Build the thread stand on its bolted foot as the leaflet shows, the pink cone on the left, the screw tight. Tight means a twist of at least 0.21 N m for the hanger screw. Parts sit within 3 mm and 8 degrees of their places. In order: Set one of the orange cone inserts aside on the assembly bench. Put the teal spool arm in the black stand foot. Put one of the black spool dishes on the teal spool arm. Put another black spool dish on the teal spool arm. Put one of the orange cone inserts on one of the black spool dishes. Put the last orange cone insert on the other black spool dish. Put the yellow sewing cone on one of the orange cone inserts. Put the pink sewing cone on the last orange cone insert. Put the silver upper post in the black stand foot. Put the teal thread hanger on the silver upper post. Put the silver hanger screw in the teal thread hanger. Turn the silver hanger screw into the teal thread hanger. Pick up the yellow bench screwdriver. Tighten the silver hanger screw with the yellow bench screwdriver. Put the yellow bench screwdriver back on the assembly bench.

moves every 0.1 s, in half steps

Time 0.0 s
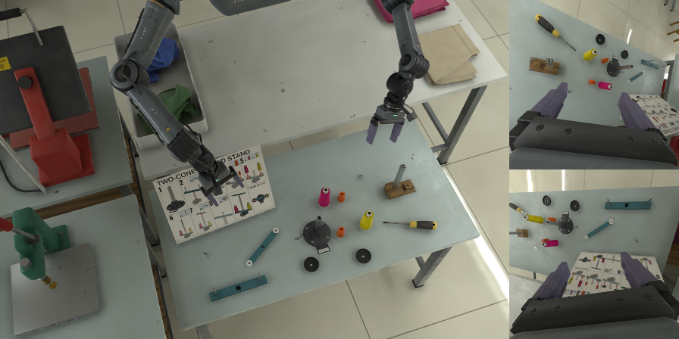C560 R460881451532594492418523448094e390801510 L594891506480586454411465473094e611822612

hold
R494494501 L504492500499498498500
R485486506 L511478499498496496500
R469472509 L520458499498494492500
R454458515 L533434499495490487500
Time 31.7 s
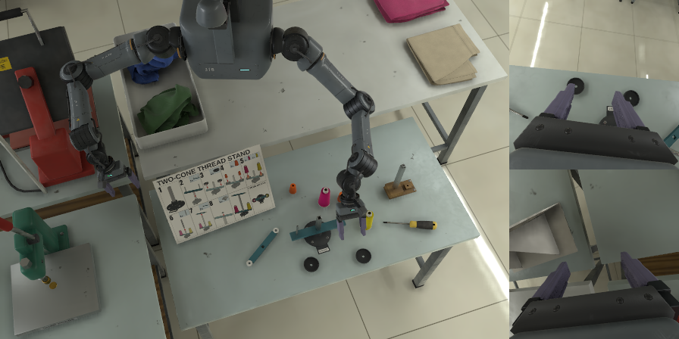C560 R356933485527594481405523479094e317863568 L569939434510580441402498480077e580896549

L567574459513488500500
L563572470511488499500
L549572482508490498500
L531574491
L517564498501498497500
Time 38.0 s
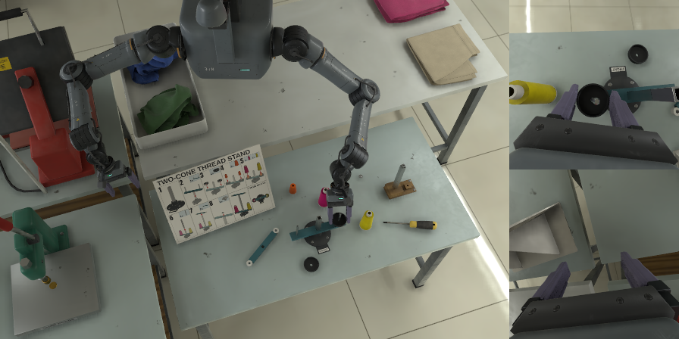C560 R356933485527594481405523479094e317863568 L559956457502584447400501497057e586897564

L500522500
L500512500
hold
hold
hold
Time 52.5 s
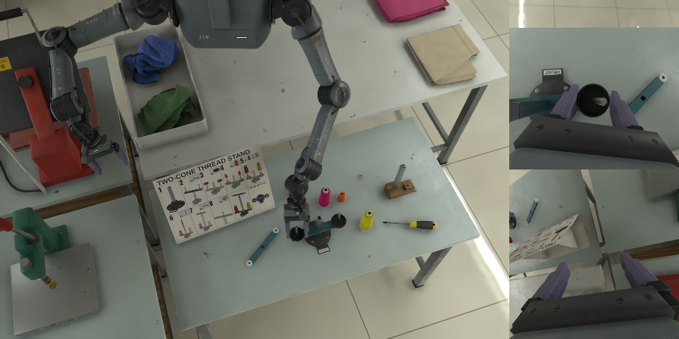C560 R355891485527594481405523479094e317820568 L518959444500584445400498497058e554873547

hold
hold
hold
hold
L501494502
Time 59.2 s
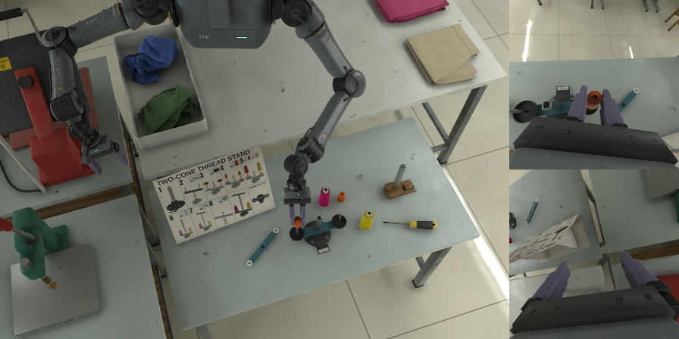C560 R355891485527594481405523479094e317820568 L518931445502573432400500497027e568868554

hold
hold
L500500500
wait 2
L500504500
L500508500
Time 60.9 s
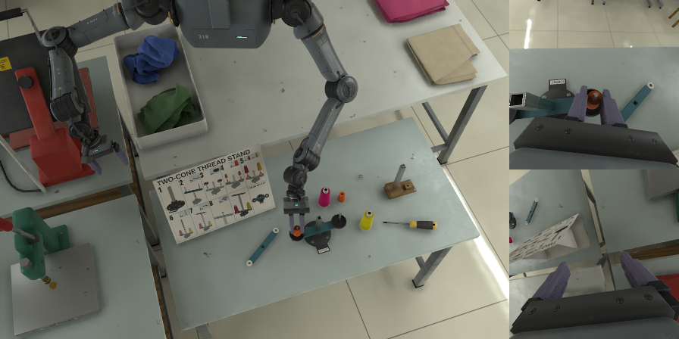C560 R355891485527594481405523479094e317820568 L518951445502573431400500497027e561872552

L500522500
L500512500
L500504500
hold
hold
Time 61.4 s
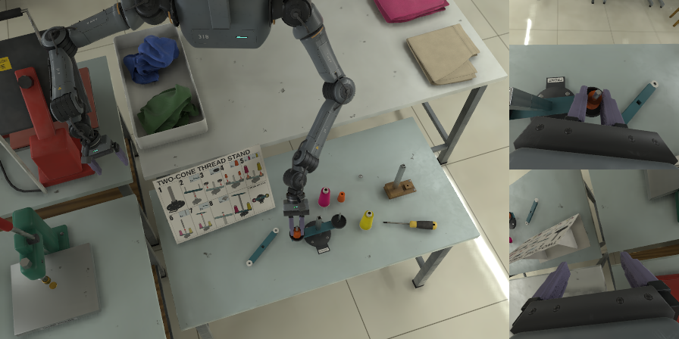C560 R356891485527594481405523479094e317820568 L518954445502573431400500497027e559873552

L501502502500500500516
hold
hold
hold
L500500500
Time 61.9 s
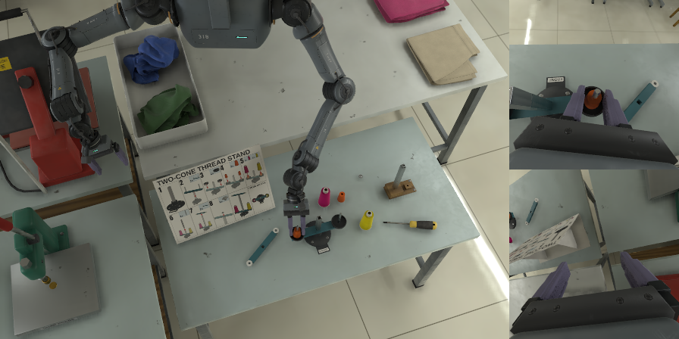C560 R355891485527594481405523479094e317820568 L518954445502573431400500497042e559873552

hold
L501494502
L499484507
L500472518
L502458530
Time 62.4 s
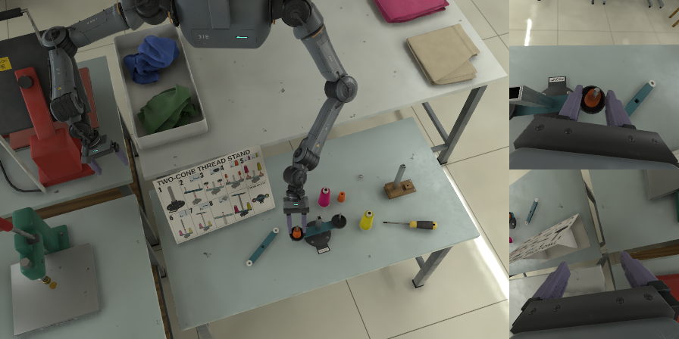C560 R355891485527594481405523479094e317820568 L518950447502573431400500497043e562872554

L509454543500500500503
L519460555
L538476561e555478550
L558490565
L573498559
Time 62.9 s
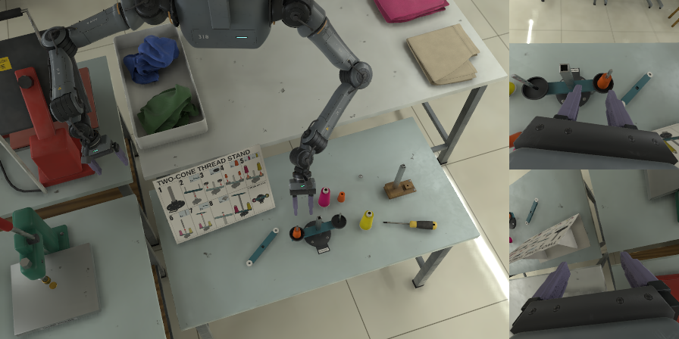C560 R355891485527594481405523479094e317820568 L526942462503573431400500497046e577866565

L585498546
L589500537
L592502534
L593504533
L591508536
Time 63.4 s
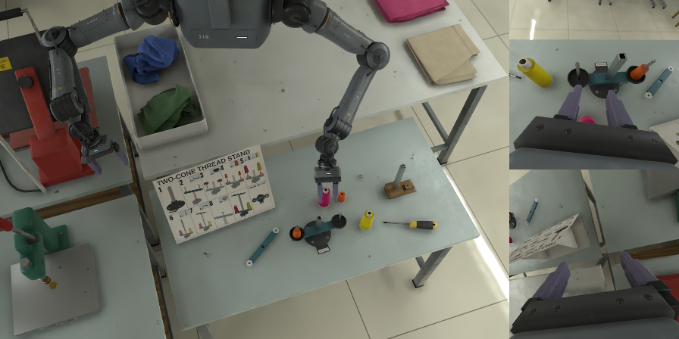C560 R355891485527594481405523479094e317820568 L551942473502573431400500497046e591852575

L581520544
L565534552
L544546559
L521552559
L502548548
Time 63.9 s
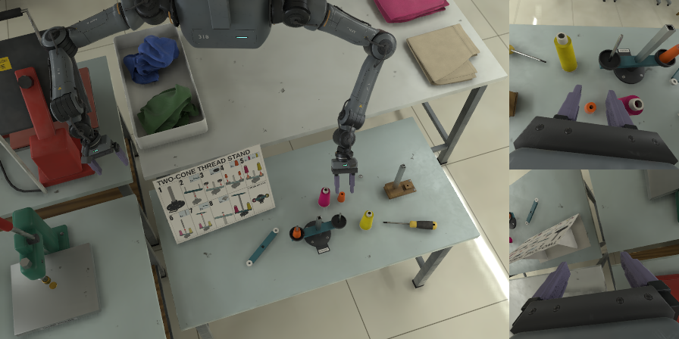C560 R356891485527594481405523479094e317820568 L566952488502573431400500497046e594847581

L494536532
L496520518
L499508507
hold
hold
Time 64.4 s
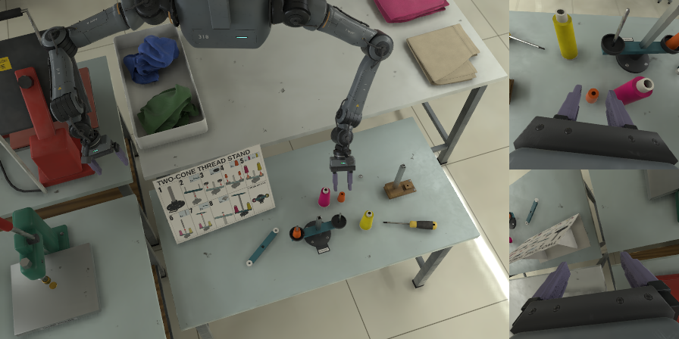C560 R356891485527594481405523479094e317820568 L566957493502573431400500497046e593849583

L500508496503500501500
L500518491
L498528488
L498536488
L499534489
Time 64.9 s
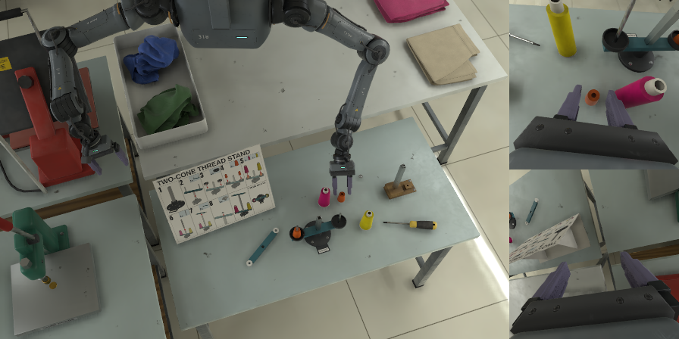C560 R355891485527594481405523479094e317820568 L565963490502573432400500497046e590854581

L499526489
L501516493
L501510497
L502506499
hold
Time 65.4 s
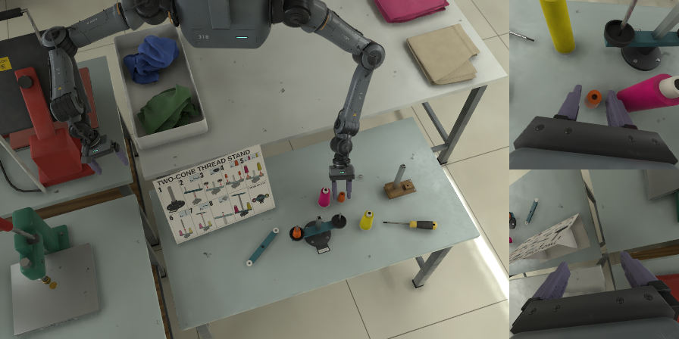C560 R355891485527594481405523479094e317820568 L565968489502573432400500497046e587858580

hold
L499498498500500500474
hold
hold
hold
hold
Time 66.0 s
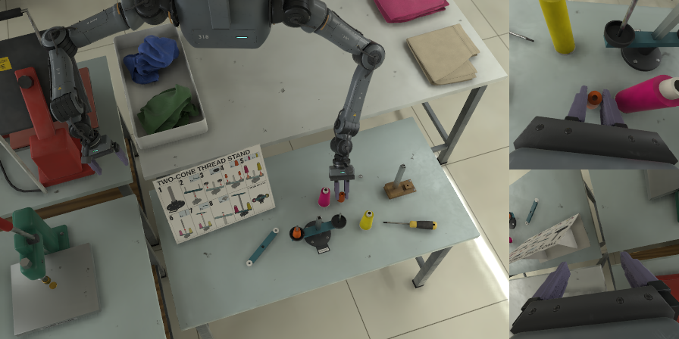C560 R355891485527594481405523479094e317820568 L565967488502573432400500497026e587858580

hold
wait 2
L500492500
L500482500
L503466501
L500450500
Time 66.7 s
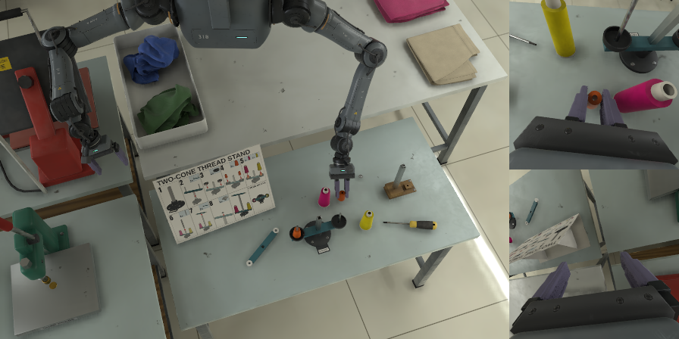C560 R355891485527594481405523479094e317820568 L565963488502573432400500497026e589855580

L499436489
L497428477
L495426455
L490426438
L485428427
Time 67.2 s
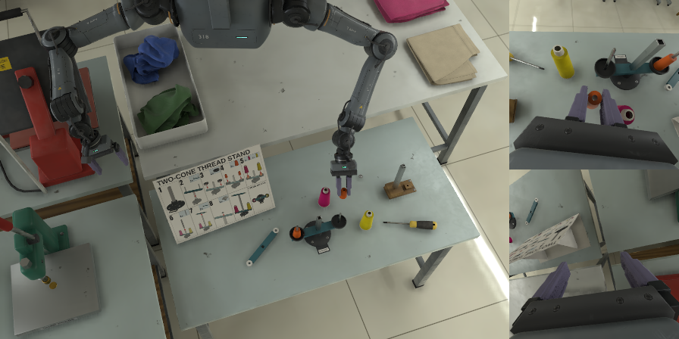C560 R356891485527594481405523479094e317820568 L564944480502573432400500497026e595844577

L481432424
L480446422
L481462424
L485480440
L491492460
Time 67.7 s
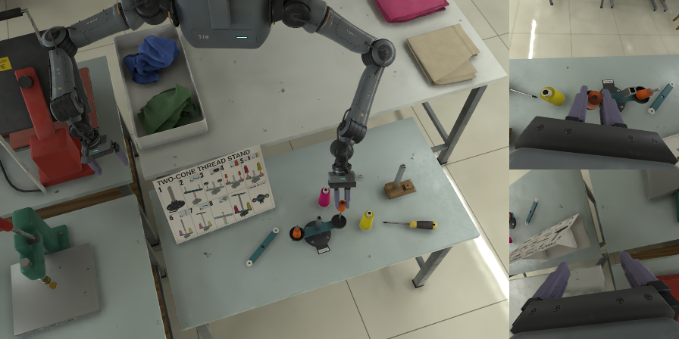C560 R355891485527594481405523479094e317820568 L559931460502574432400500497026e592847569

L497500481
hold
hold
hold
hold
L500504500
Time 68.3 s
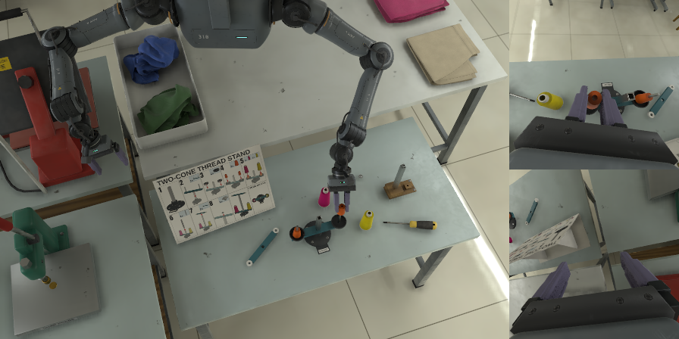C560 R355891485527594481405523479094e317820568 L559931457502573432400500497026e591849567

L500508500
L500512500498500501500
L502516499
L500524500
L499528498
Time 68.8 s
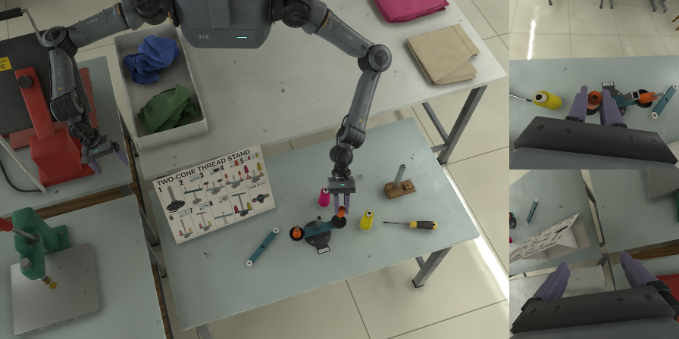C560 R356891485527594481405523479094e317820568 L559936457502573432400500497026e589851567

L500540500
L500550500
L500554500
L500554500
L501546502
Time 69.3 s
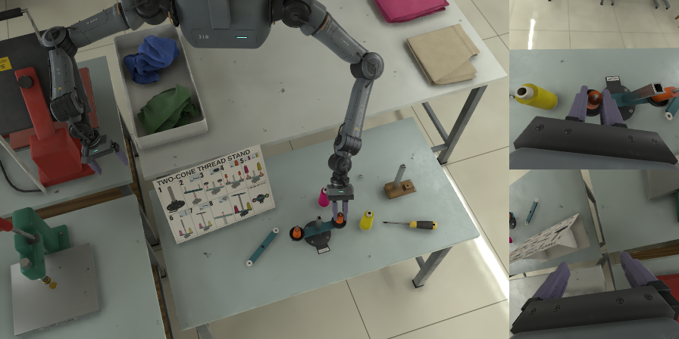C560 R355891485527594481405523479094e317820568 L559950457502573432400500497026e584858565

L499534503
L500520500
L500510500
L500504500
hold
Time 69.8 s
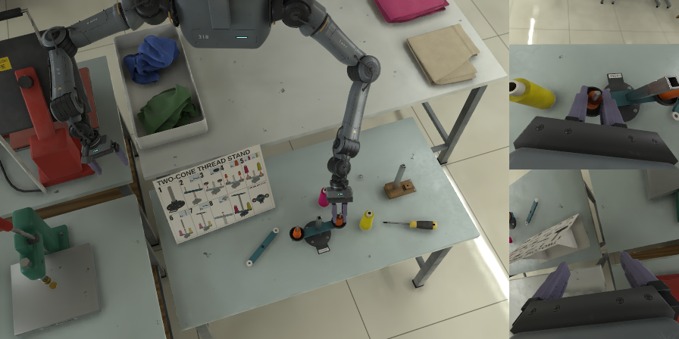C560 R356891485527594481405523479094e317820568 L559954457502573432400500497026e581861565

hold
L500500500500500500516
hold
hold
hold
L500498500
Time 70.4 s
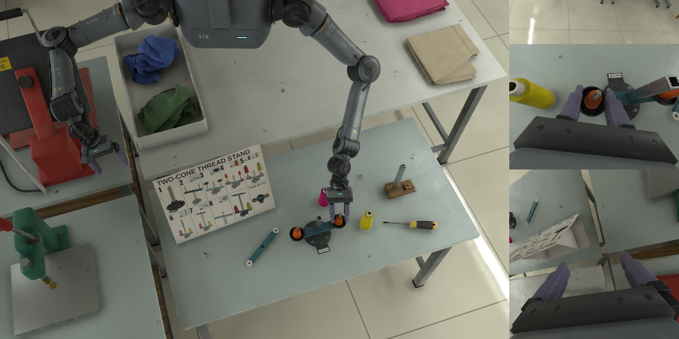C560 R355891485527594481405523479094e317820568 L559954457502573432400500497042e581861565

L501490506
L500478513
L500460522
L500446527
L502436526
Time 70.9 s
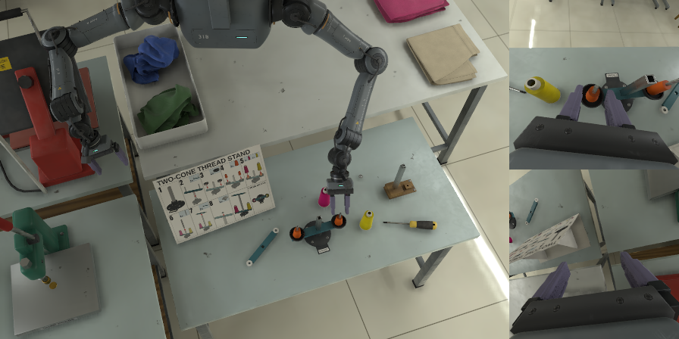C560 R356891485527594481405523479094e317820568 L559944462502573432400500497042e587855569

L504434521500498500500
L520450512497494499500
L541474510496488500520
L565504512493482499500
L581526512490478498500
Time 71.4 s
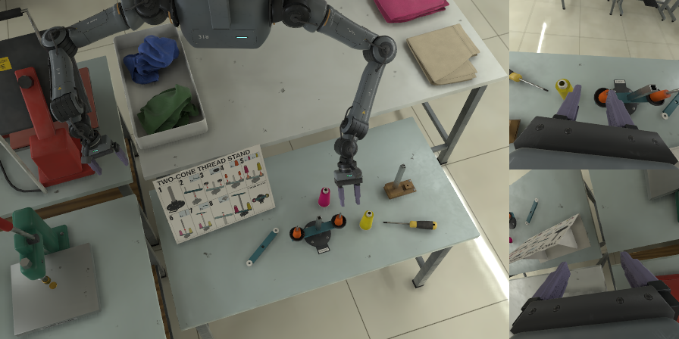C560 R356891485527594481405523479094e317820568 L570936466510570429401500486054e594846573

L582540512489476497500
L574542504489478497500
L554536499493484499500
L532524497496490500500
L517512498
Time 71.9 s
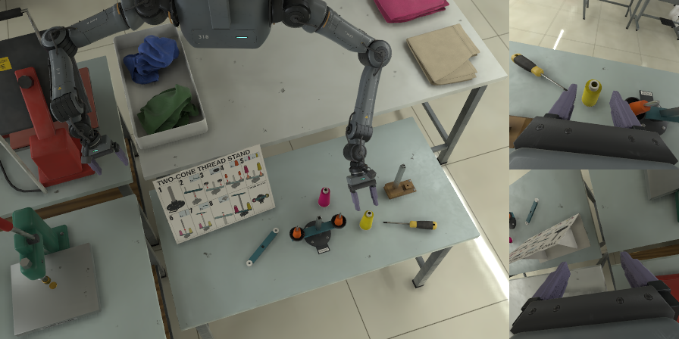C560 R355891485527594481405523479094e317820568 L586945467522565427404500471062e591852575

L504504500
hold
hold
L502508495
L503518487499500498500
L503528480
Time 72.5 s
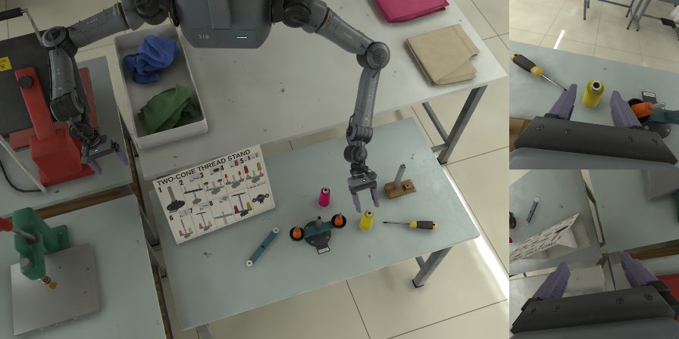C560 R356891485527594481405523479094e317820568 L586947466522564427404500471062e589854574

L504536478
L507536478
L506530481
L506524486
L503520487
